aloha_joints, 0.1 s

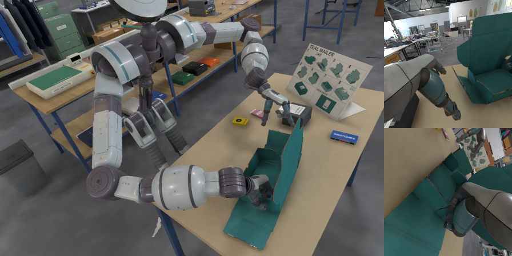R joints 69 42 -53 91 84 -58 -76, 772 -139 840, 42 7 -90, -14 99 1, 0, tips 24 47 132, 28 66 135, 9 56 79. L joints 74 74 -76 131 14 -45 100, 623 228 925, 28 -40 -88, -96 -16 -23, 83, tips 22 14 152, 22 -125 154, 9 -54 93. Torso joints 476. Base. Camera 1049 -662 1673, -61 52 -60, 73 67 -17
[1.284, 1.293, -1.318, 2.286, 0.244, -0.788, 1.752, 0.70, 0.022, 0.014, 0.152, 0.022, -0.125, 0.154, 0.009, -0.054, 0.093, 1.206, 0.729, -0.917, 1.590, 1.472, -1.004, -1.328, 0.00, 0.024, 0.047, 0.132, 0.028, 0.066, 0.135, 0.009, 0.056, 0.079, 0.476, 0.000, 0.000, 0.000]

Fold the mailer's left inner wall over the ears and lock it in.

[1.283, 1.286, -1.320, 2.280, 0.246, -0.791, 1.749, 0.70, 0.022, 0.013, 0.152, 0.022, -0.128, 0.153, 0.009, -0.054, 0.093, 1.203, 0.724, -0.921, 1.580, 1.469, -1.003, -1.334, 0.00, 0.026, 0.062, 0.124, 0.031, 0.051, 0.126, 0.009, 0.056, 0.079, 0.475, 0.000, 0.000, 0.000]
